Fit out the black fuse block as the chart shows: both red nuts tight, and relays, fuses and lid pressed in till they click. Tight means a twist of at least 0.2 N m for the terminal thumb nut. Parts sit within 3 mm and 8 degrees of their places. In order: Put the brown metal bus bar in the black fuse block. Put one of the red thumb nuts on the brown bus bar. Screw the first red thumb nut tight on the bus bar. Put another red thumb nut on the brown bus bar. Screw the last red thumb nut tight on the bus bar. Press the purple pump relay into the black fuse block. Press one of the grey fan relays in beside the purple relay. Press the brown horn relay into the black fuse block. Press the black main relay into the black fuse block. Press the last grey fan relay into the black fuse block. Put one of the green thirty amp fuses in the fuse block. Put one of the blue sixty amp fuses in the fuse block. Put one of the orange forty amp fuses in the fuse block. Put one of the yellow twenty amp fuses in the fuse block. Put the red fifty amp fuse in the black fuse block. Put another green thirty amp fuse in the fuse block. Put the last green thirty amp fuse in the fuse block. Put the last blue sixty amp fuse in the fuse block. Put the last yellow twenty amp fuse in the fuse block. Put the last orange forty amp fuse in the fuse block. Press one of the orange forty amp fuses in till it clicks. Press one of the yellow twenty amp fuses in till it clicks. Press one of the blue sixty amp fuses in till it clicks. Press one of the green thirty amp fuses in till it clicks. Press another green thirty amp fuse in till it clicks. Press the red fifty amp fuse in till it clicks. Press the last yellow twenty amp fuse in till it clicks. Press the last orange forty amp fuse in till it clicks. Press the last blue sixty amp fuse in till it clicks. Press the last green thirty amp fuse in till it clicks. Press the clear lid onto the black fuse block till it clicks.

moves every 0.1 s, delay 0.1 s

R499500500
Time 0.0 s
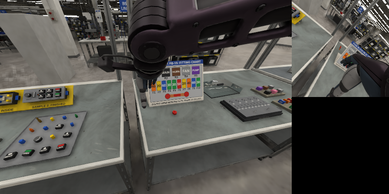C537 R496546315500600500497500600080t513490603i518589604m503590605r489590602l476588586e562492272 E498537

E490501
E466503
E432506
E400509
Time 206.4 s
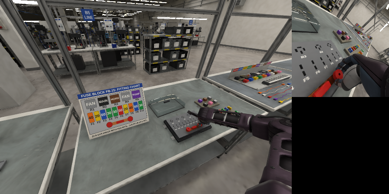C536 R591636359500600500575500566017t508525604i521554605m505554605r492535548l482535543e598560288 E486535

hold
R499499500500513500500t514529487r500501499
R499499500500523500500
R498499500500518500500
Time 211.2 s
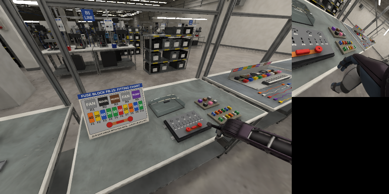C535 R601627332500600501567499574042t512511605i520568606m505564605r492534556l482533550e611562255 E486535

Rt500480498i494519498m500476465
Ri495513497m501487471
Rm501497482
hold
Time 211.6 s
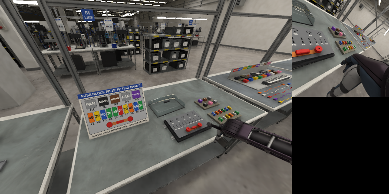C535 R601627332500600501567500574058t512491604i513587604m505537568r492534556l482533550e611562255 E486535

Rm500500496
hold
hold
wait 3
B500498501
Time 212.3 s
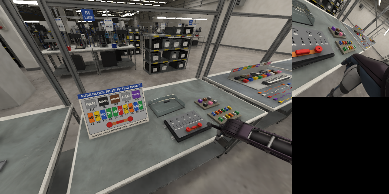C535 R601627332500600501567500574060t512490603i513587604m505537562r492534556l482533550e611562255 E486535

B500494503
B499488505
B499482507
B499475509
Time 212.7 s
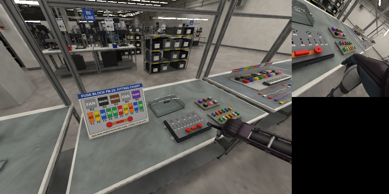C535 R602627333500600501567499574060t512490603i513588604m505537562r492534556l482533550e613562255 E486535

B498470511
B498465514
B498460516
B498457516
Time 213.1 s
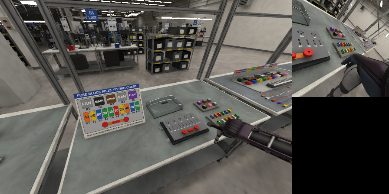C535 R601627333500600501567499574060t512490603i513588604m505537562r492534556l482533550e613562256 E486535

B497452518
B497449520
B497447520
B497445521
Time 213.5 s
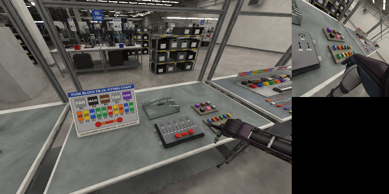C535 R601627333500600501567500574060t512490603i513588604m505537562r492534556l482533550e614562256 E486535

B497443522
B497442522
B498443522
B498443522
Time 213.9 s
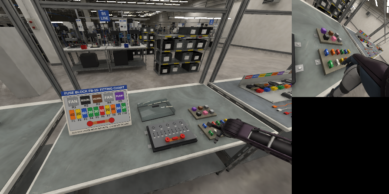C535 R601627333500600501567500574060t512490603i513588604m505537562r492534556l482533550e614562257 E486535

B497445521
B497446520
B497448520
B497451519
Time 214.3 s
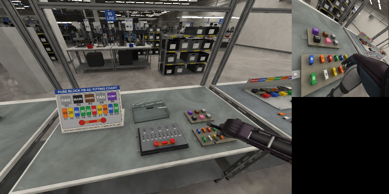C535 R601627332500600501567499574060t512490603i513588604m505537562r492534556l482533550e613562256 E486535

B498454518
B498458516
B498464514
B498469512
